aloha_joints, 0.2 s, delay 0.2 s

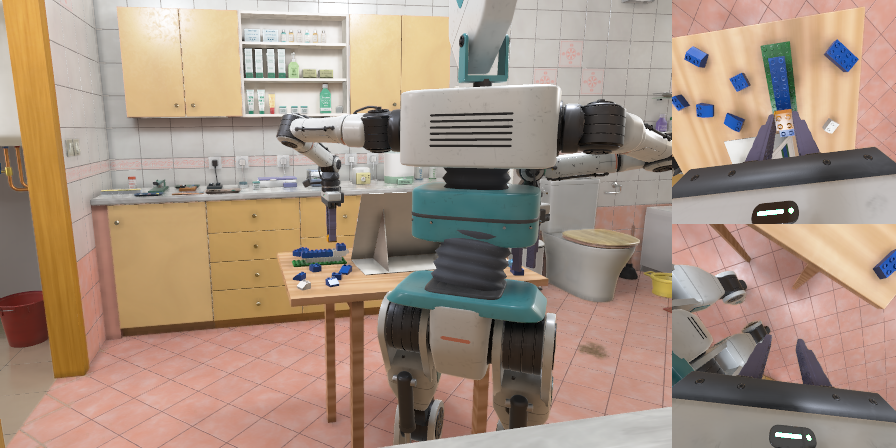R joints 78 33 -104 134 -112 83 48, 259 -100 105, 0 0 -100, 83 -56 0, 46. L joints 99 77 -123 79 97 -66 127, 414 558 96, 0 0 -100, 80 60 0, 30. Torso joints 385. Base. Camera -1100 -186 475, 88 42 -19, 43 -90 -1
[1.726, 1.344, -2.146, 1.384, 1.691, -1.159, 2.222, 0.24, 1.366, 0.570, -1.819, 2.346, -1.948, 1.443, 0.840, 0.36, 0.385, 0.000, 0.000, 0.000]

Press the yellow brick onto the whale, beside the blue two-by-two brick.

[1.679, 1.321, -2.149, 1.358, 1.707, -1.113, 2.206, 0.00, 1.366, 0.570, -1.819, 2.346, -1.948, 1.443, 0.840, 0.36, 0.385, 0.000, 0.000, 0.000]
